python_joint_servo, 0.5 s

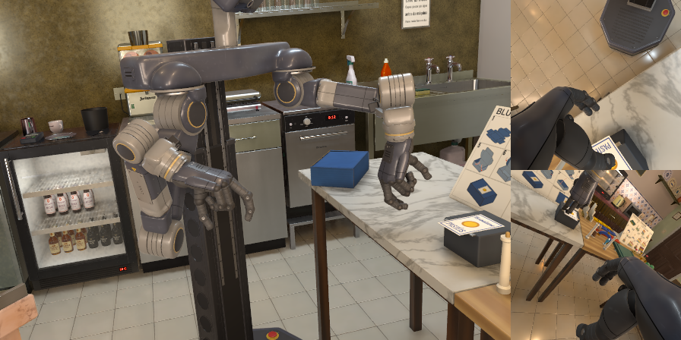R joints 79 25 -23 127 77 -115 -34, 332 -299 992, 21 15 -97, 79 56 26, 71, tips 16 4 124, 23 89 125, 6 90 125, -10 40 66, -21 39 60. L joints 11 83 -73 70 73 -106 -64, 530 85 977, 33 59 -74, 36 65 67, 70, tips 15 -4 125, 23 -89 125, 6 -89 125, -10 -40 66, -21 -39 60. Torso joints 557. Base. Camera 999 -836 1335, -70 66 -28, 70 71 -8
right.servo_j([1.371, 0.430, -0.405, 2.224, 1.343, -2.014, -0.590])
right.gripper.move(0.071)
right.move_thumb(0.016, 0.004, 0.124)
right.move_index(0.023, 0.089, 0.125)
right.move_middle(0.006, 0.090, 0.125)
right.move_ring(-0.010, 0.040, 0.066)
right.move_little(-0.021, 0.039, 0.060)
left.servo_j([0.193, 1.452, -1.277, 1.225, 1.271, -1.841, -1.114])
left.gripper.move(0.070)
left.move_thumb(0.015, -0.004, 0.125)
left.move_index(0.023, -0.089, 0.125)
left.move_middle(0.006, -0.089, 0.125)
left.move_ring(-0.010, -0.040, 0.066)
left.move_little(-0.021, -0.039, 0.060)
torso.move(0.557)
base.move(0.000, 0.000, 0.000)

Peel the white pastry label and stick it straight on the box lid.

right.servo_j([1.376, 0.429, -0.401, 2.229, 1.350, -2.019, -0.589])
right.gripper.move(0.070)
right.move_thumb(0.015, 0.004, 0.124)
right.move_index(0.023, 0.090, 0.125)
right.move_ring(-0.010, 0.040, 0.065)
left.servo_j([0.197, 1.452, -1.276, 1.238, 1.271, -1.844, -1.106])
left.move_thumb(0.015, -0.005, 0.125)
left.move_middle(0.006, -0.090, 0.125)
base.move(0.057, -0.010, -0.027)
